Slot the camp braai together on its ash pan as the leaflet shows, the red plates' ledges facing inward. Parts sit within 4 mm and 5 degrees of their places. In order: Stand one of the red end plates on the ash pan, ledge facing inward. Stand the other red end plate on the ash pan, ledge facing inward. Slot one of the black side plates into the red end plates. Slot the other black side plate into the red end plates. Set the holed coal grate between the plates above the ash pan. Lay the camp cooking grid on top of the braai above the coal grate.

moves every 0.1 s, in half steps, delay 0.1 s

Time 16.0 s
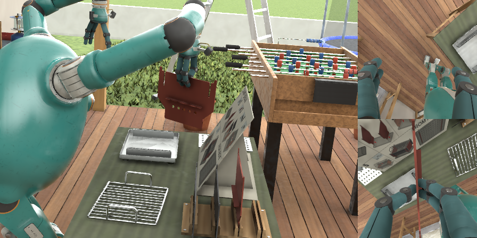C517 R511603692496600502449500414000t500492645i512506647m488506646e503554616 L422595805500600500568500427126t500575645i512426647m488426647e354568812

R457522592501480501500
R460522592503478500500
R462526592501478501500
R464524594501480501500
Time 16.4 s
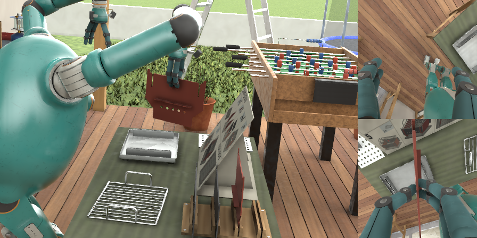C517 R502609713496600501463499407000t500492645i512506647m488506646e506554635 L422595806500600500568500427126t500575645i512426647m488426647e354568812

R464524594501480501500e491508592
R464524594503478500500
R467526594503478500500
R470528591501480501500
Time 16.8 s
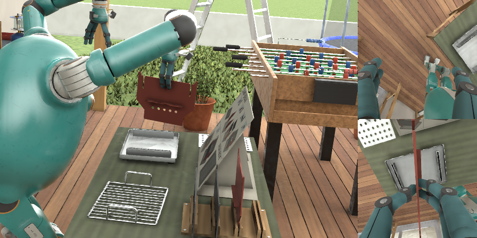C517 R495615733495600501478500402000t500492645i512506647m488506646e504556656 L422595806500600500568500427126t500575645i512426647m488426647e354568812

R471528586500482500500
R474524578501482499500
R479520564503484500500
R483516548501488501500
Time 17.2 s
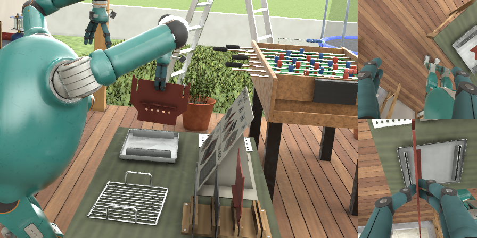C517 R489622752494600500492499400000t500492645i512506647m488506646e499563675 L422595806500600500568500427126t500575645i512426647m488426647e354568812

R489510531
R493504518501496499500
hold
hold
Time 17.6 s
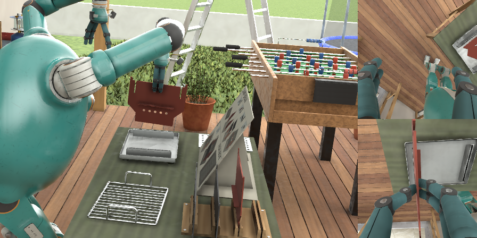C517 R487625758494600500497500400000t500492645i512506647m488506646e495566683 L422595806500600500568500427126t500575645i512426647m488426647e354568812

hold
R500494500
hold
R500498500
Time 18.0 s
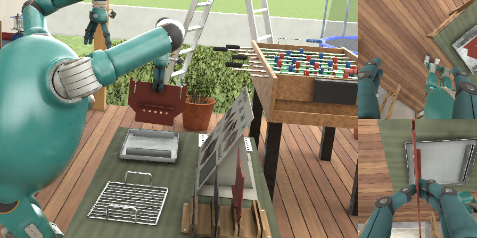C517 R487625758494600500497500400000t500492645i512506647m488506646e495566683 L422595806500600500568500427126t500575645i512426647m488426647e354568812

R500500500
R500502500
R501504501
R501504501
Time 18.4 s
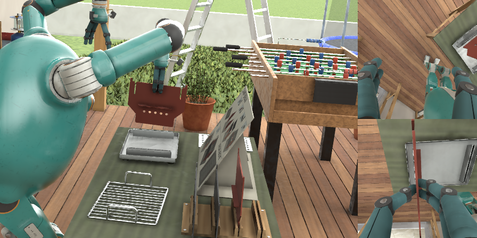C517 R487626758494600500497500400000t500492645i512506647m488506646e495567684 L422595806500600500568500427126t500575645i512426647m488426647e354568812

R501504501501502501500
R500502500
R499502499500500500500
R500500500
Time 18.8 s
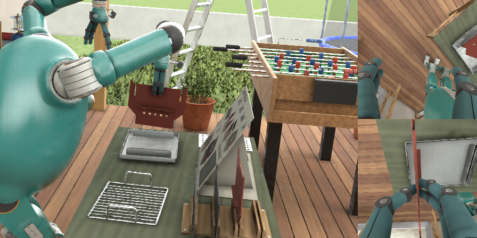C517 R487628758494600501496500400000t500492645i512506647m488506646e495568684 L422595806500600500568500427126t500575645i512426647m488426647e354568812

R500500500
R500498500
R499498499
hold
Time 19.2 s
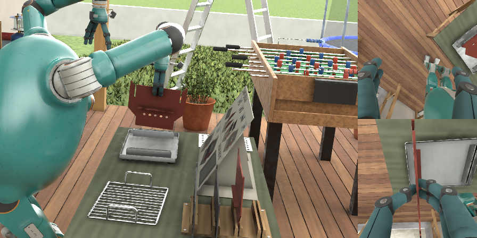C517 R487629759494600500497500400000t500492645i512506647m488506646e495568684 L422595806500600500568500427126t500575645i512426647m488426647e354568812

hold
hold
hold
hold
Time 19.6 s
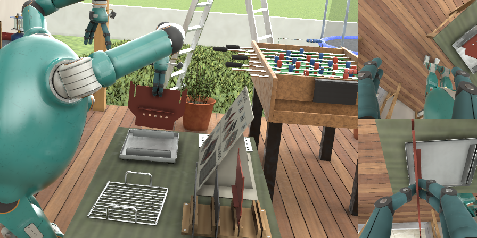C517 R487629758494600500497500400000t500492645i512506647m488506646e496568684 L422595806500600500568500427126t500575645i512426647m488426647e354568812

hold
hold
R500494497
hold
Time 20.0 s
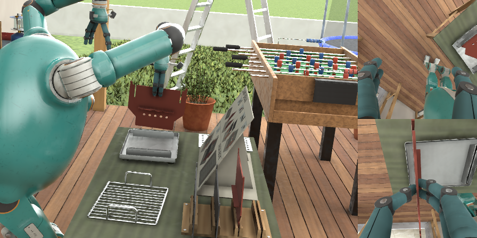C517 R487629758494600500497500400000t500492645i512506647m488506646e496568684 L422595806500600500568500427126t500575645i512426647m488426647e354568812

hold
R500496497
hold
R501498499
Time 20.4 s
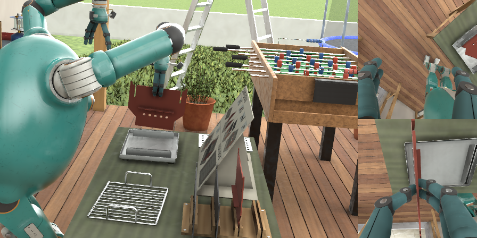C517 R487629758494600500497500400000t500492645i512506647m488506646e496568683 L422595806500600500568500427126t500575645i512426647m488426647e354568812

R500500500
R499502499
R499504499
R500506500
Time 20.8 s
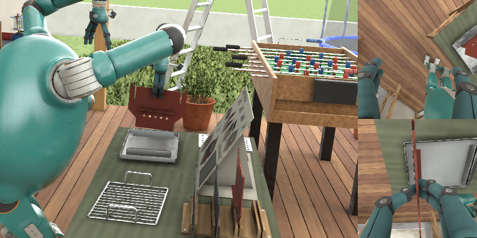C517 R488630758494600500497500400000t500492645i512506647m488506646e496569683 L422595806500600500568500427126t500575645i512426647m488426647e354568812

R499506499
R497506500
R494506500500500497500
R494506500500500494500
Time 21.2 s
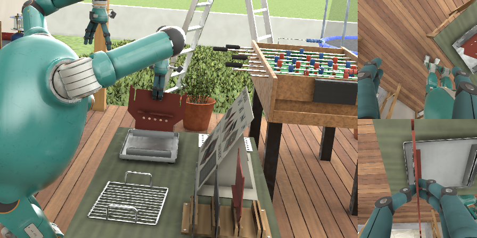C517 R487633758494600500497500400000t500492645i512506647m488506646e497570683 L422595806500600500568500427126t500575645i512426647m488426647e354568812

R494504500
R492504500501500496500
R492504500500500494500
R494504500e493490504
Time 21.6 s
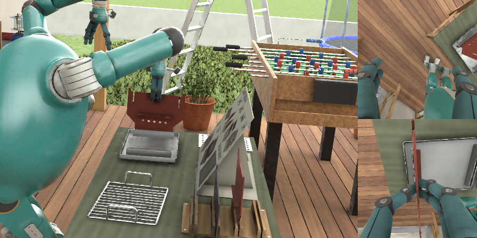C517 R486635758498600500497500400000t500492645i512506647m488506646e496570684 L422595806500600500568500427126t500575645i512426647m488426647e354568812

R494504500500500497500
R496504501500500497500
R499506501
R500506500
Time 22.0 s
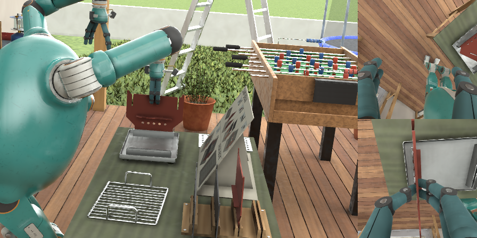C517 R485637758500600500496500400000t500492645i512506647m488506646e495569685 L422595806500600500568500427126t500575645i512426647m488426647e354568812

R499506499
hold
R500498500
R500496500
hold
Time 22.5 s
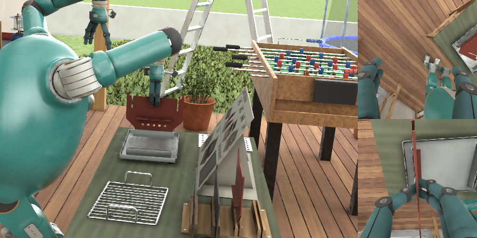C517 R485639758500600500496500400000t500492645i512506647m488506646e495570685 L422595806500600500568500427126t500575645i512426647m488426647e354568812

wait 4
R500498500t500512494i500489495m500489495
Rt500501500i500499500m500499500
Rt500498500i500501500m500501500
R501496499t500498500i500503500m500503500
R501488499t500497499i500504499m500504499
R503478497500496500500t500493499i500509499m500509499
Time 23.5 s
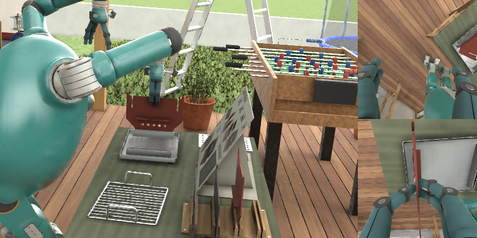C517 R485638758500600500496500400002t500489646i512508647m488509647e495570685 L422595806500600500568500427126t500575645i512426647m488426647e354568812

R506460494500490500500t500489500i500512500m500512500
R508446489500486500500t500491500m500510500
R515442479500478500500
R520448466500472500500t500498500
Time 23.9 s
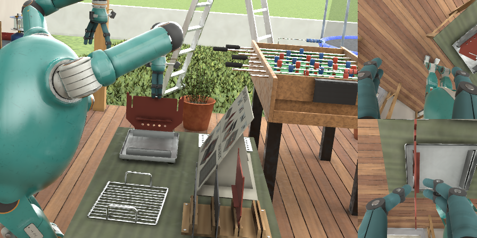C517 R487627755501600500507500400024t500479645i512520647m488520646e496565681 L422595806500600500568500427126t500575645i512426647m488426647e354568812

R528462449500470500500
R533478432500468500500
R538490416499468501500
R539496406499470501500
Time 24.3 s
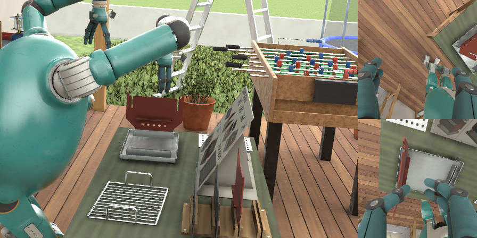C517 R493621744501600501528500404025t500478645i512521647m488521646e501562672 L422595806500600500568500427126t500575645i512426647m488426647e354568812

R540498402500474500500e533496404
R542500401499476499500e525494401
R540500399499476499500
R539502398499476501500
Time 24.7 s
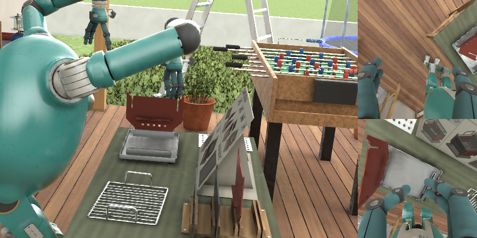C517 R501621722501600500546500411025t500478645i512521647m488521646e508561651 L422595805500600500568500427126t500575645i512426647m488426647e354568812

R539500398499478501500
R540502399500478500500
R539502401500478500500
R539502398497480500500e485508404
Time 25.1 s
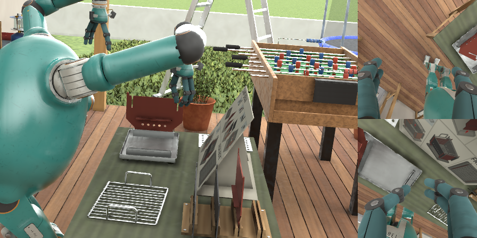C517 R510622700500600501561501421025t500478645i512521647m488521646e510564628 L422595805500600500568500427126t500575645i512426647m488426647e354568812

R540502396497480500500e477504404
R540502399500478500500
R540502399500478500500
R540500399499478499500
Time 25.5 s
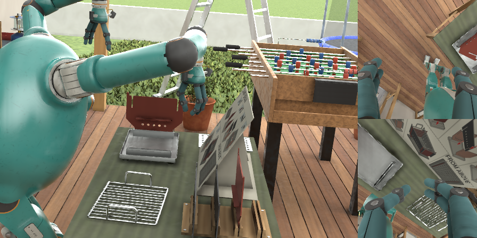C517 R518622678500600501573500431025t500478645i512521647m488521646e505566607 L422595806500600500568500427126t500575645i512426647m488426647e354568812

R540498399499478499500
R540498399497476500500
R540498399499476501500
R540498399500476500500
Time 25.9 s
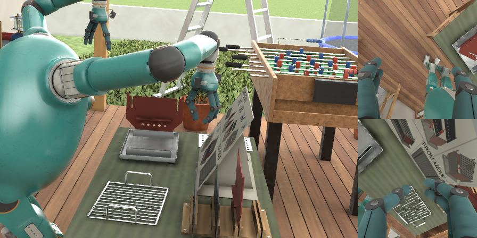C517 R526622656500600500583500445025t500478645i512521647m488521646e497569590 L422595805500600500568500427126t500575645i512426647m488426647e354568812

R540498399499476499500
R540496399499476499500
R540494402500474500500
R542494401499474501500
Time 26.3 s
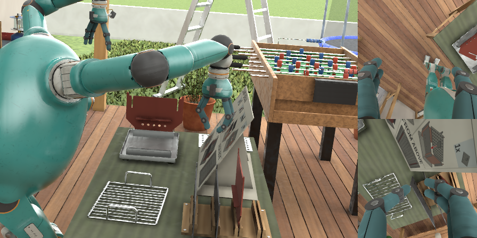C517 R535621634500600501592500460025t500478645i512521647m488521646e487571579 L422595805500600500568500427126t500575645i512426647m488426647e354568812

R542494401497474500500
R540496402499474499500
R539502404499472499500
R540510408499474499500
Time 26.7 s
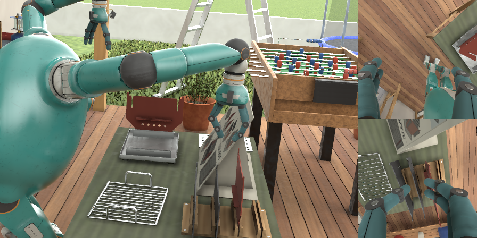C517 R544620612500600501598500479025t500478645i512521647m488521646e481571573 L422595806500600500568500427126t500575645i512426647m488426647e354568812

R535520422500478500500
R526526436500482500500
R518524456499486499500
R511518474499492499500
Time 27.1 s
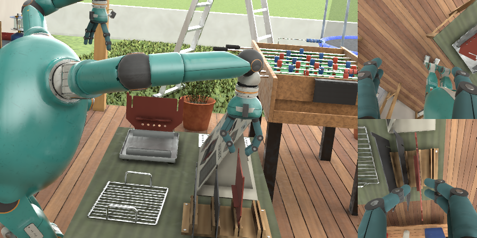C517 R550625596500600501600500494025t500478645i512521647m488521646e480572572 L422595805500600500568500427126t500575645i512426647m488426647e354568812

R504508490
hold
hold
R500500500
hold
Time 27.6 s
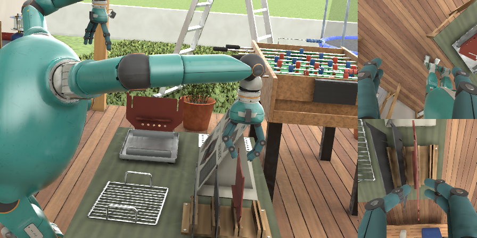C517 R551627594501600501600499496025t500478645i512521647m488521646e480572572 L422595805500600500568500427126t500575645i512426647m488426647e354568812

R501502501
hold
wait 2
R499516501t500504500i500494499m500496500
R499536501499500501500
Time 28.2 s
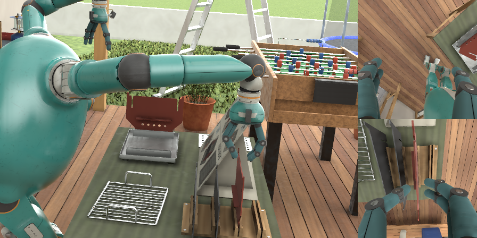C517 R551627594501600501600499496025t500478645i512521647m488521646e480572572 L422595805500600500568500427126t500575645i512426647m488426647e354568812

R497548500t500504500i500495500m500496500
R497552500t500504500i500496500m500496500
R499544501t500504500i500496500m500496500
R500528500t500504500i500495500m500496500
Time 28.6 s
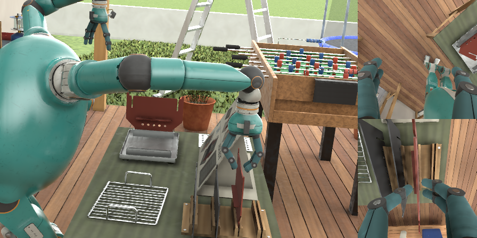C517 R551636594500600500600500496016t500483645i512515647m488517646e480573572 L422595805500600500568500427126t500575645i512426647m488426647e354568812

R500514500t500504500i500495500m500496500
R500504500500498500500t500504500i500496500m500496500
R500500500t500504500i500495500m500496500
Rt500504500i500495500m500496500
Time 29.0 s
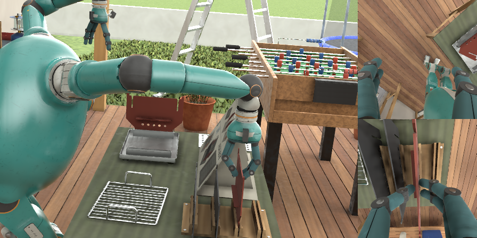C517 R551640594500600500600500497005t500488645i512510646m488512646e480573572 L422595805500600500568500427126t500575645i512426647m488426647e354568812

Rt500504500i500495500m500495500
Rt500499500i500500499m500495500
Ri500500499m500495500
R500500500t500510495i500491496m500494497
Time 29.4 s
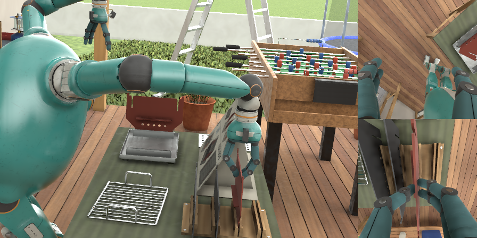C517 R551640594500600500600500497001t500490646i512508647m488508647e480573572 L422595806500600500568500427126t500575645i512426647m488426647e354568812

R500496500t500520490i500484493m500487493
R500492500t500526485i500479489m500482489
R500478500t500524486i500480490
R500460500m500482490
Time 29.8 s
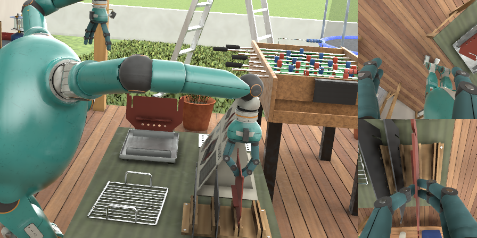C517 R551640594500600500600500497000t500492645i512506646m488506646e480573572 L422595805500600500568500427126t500575645i512426647m488426647e354568812

R499446501
R499436501
R500444500
R500462500
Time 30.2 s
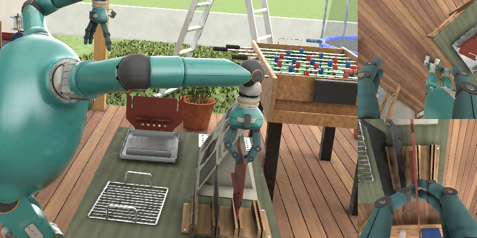C517 R551629594500600500600500497000t500492645i512506646m488506646e480572572 L422595805500600500568500427126t500575645i512426647m488426647e354568812

R499480501
hold
hold
hold
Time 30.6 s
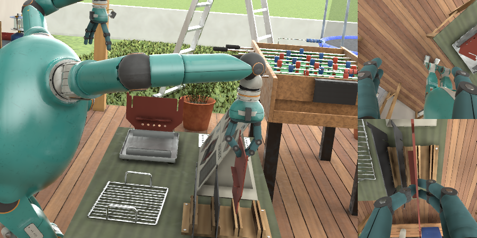C517 R551626594500600500600500497000t500492645i512506646m488506646e480572572 L422595805500600500568500427126t500575645i512426647m488426647e354568812

R499488504500502500500
R496478507500504500500
R490464513500508500500
R485452518500512500500i500480489
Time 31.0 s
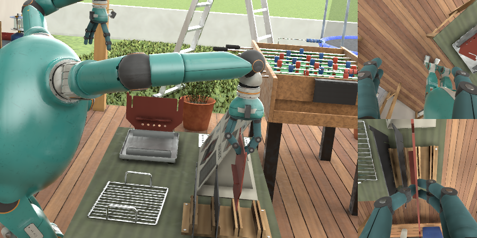C517 R550623595500600500600500495000t500492645i512506646m488506646e480572572 L422595805500600500568500427126t500575645i512426647m488426647e354568812

R479440527499518499500
R472432537499522499500
R465430547499526501500
R458434557499530501500
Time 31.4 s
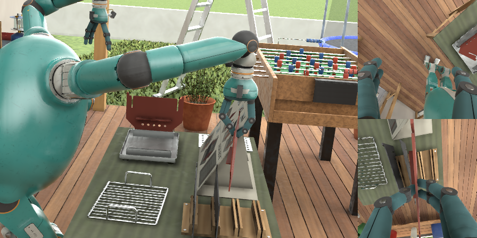C517 R545611602500600499598499481000t500492645i512506646m488506646e479571572 L422595805500600500568500427126t500575645i512426647m488426647e354568812

R454446564500532500500
R451460570500534500500
R448476575500536503500
R447490580500534503500
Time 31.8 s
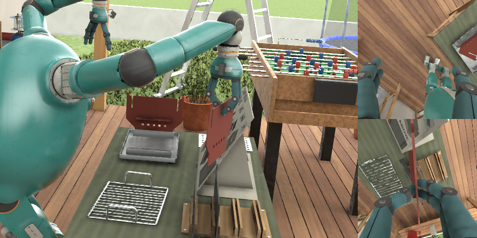C517 R535602616500600498591499458000t500492645i512506646m488506646e480570574 L422595805500600500568500427126t500575645i512426647m488426647e354568812

R447500582500534500500
R445508584500534500500
R445512584501534501500
R447516585501534501500e527494527
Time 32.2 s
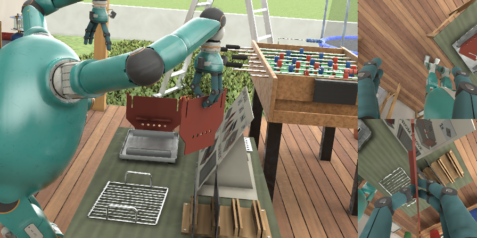C517 R524603634499600498577499436000t500492645i512506646m488506646e484569576 L422595805500600500568500427126t500575645i512426647m488426647e354568812

R447520585500534503500e531490534
R447520585500534503500i500479488m500483491
R448522584501534501500
R448522584501532501500
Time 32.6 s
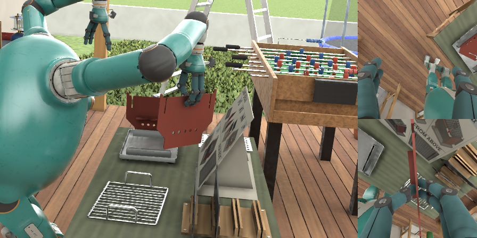C517 R513608652498600498559500419000t500492645i512506646m488506646e491568584 L422595805500600500568500427126t500575645i512426647m488426647e354568812

R448522584501532501500
R450522585501534501500
R451522587501534501500
R453524588500534503500e539492580
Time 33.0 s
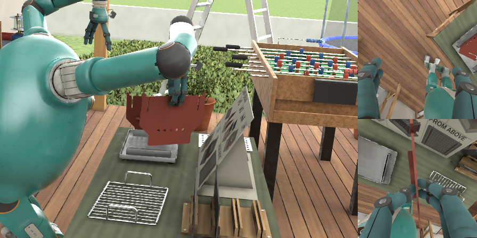C517 R502614671497600499538500407000t500492645i512506646m488506646e500568596 L422595805500600500568500427126t500575645i512426647m488426647e354568812

R454524587500534503500e535494585
R455522585501534501500e529496587
R458522579501530501500e522496583
R462520572501528501500e515494576
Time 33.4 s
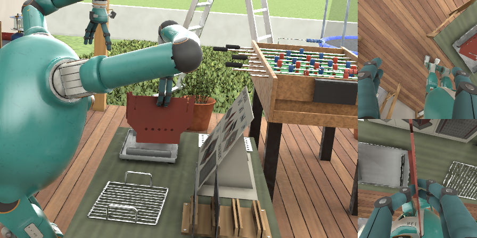C517 R491621692495600500512500401000t500492645i512506646m488506646e510567619 L422595806500600500568500427126t500575645i512426647m488426647e354568812

R469516560501524501500
R476510547501518501500
R485508530500512500500
R492504517500508500500
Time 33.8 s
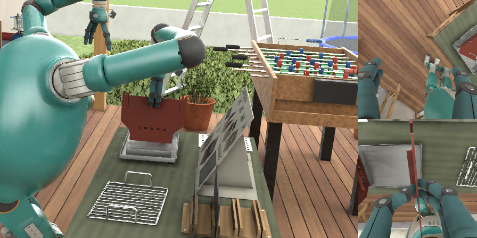C517 R486625702495600500498500400000t500492645i512506646m488506646e511567629 L422595806500600500568500427126t500575645i512426647m488426647e354568812

R497498509
hold
hold
hold
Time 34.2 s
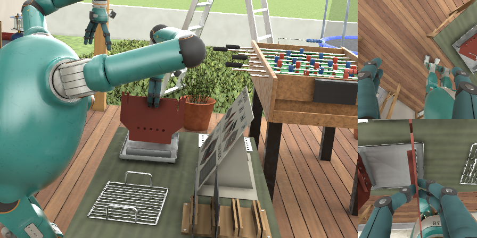C517 R486625704495600500496500400000t500492645i512506646m488506646e511567632 L422595806500600500568500427126t500575645i512426647m488426647e354568812

hold
R499498499
R499500499500502500500
R500504500
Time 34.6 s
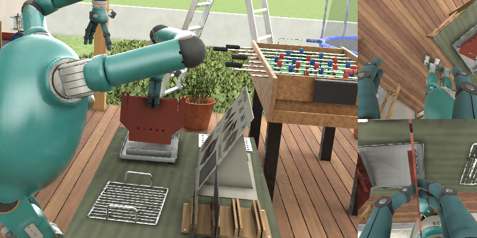C517 R486626704495600500496500400000t500492645i512506646m488506646e512567632 L422595806500600500568500427126t500575645i512426647m488426647e354568812

R500504500
R499506499500502500500
R499504499
R499504501
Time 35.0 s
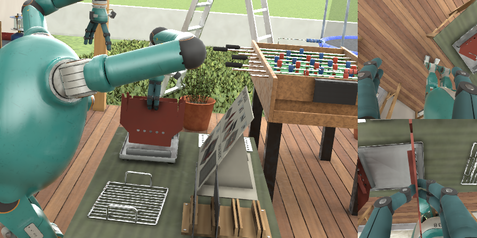C517 R486628703495600500494500400000t500492645i512506646m488506646e512568632 L422595806500600500568500427126t500575645i512426647m488426647e354568812

R499502501
R500502500
R500500500
R500500500
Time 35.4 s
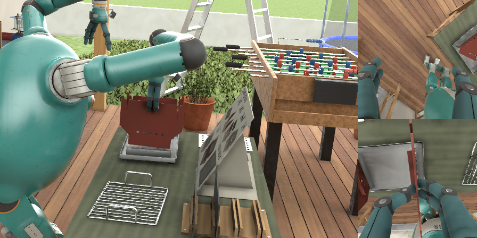C517 R486630704495600500494500400000t500492645i512506646m488506646e512569633 L422595806500600500568500427126t500575645i512426647m488426647e354568812

hold
hold
hold
Rt500523487i500478487m500483491
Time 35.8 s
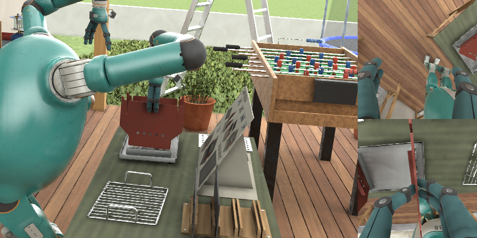C517 R486630704495600500494500400000t500492645i512506646m488506646e512569633 L422595806500600500568500427126t500575645i512426647m488426647e354568812

hold
R500496500
R500498500
R500500500
